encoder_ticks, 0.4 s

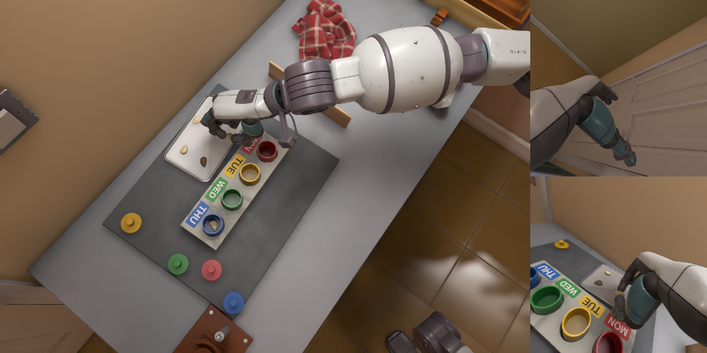R joints 129 29 -94 91 73 -46 43, 857 90 58, -1 22 -98, 85 51 10, 1, tips 24 43 133, 27 72 135, 9 55 81. L joints 97 115 -30 134 -124 93 0, 493 657 439, 92 36 -18, 40 -81 43, 119, tips 21 14 152, 30 -130 154, 6 -130 154. Torso joints 277. Base. Camera 551 271 870, 22 -22 -95, -62 -78 4
3513,2375,978,3089,2883,1523,2538,1,24,43,133,27,72,135,9,55,81,3152,3355,1709,3567,635,3107,2053,119,21,14,152,30,-130,154,6,-130,154,277,0,0,2048

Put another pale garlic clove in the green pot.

3497,2378,997,3204,2703,1441,2911,0,24,45,132,27,70,133,9,55,81,3151,3354,1708,3568,634,3108,2054,119,21,13,152,30,-130,154,6,-130,154,278,0,0,2048
